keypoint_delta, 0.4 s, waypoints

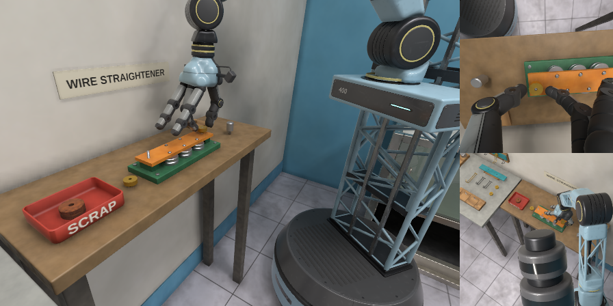R -71 231 676, -2 100 -2, -62 -3 -78, 35, tips 0 -31 176, 30 122 160, 0 28 178, -30 122 159. Camera 307, 2 43 90, 100 -4 0

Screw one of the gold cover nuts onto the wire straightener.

R497500501465501504550501490t500500500i500504496m500500500r500503497
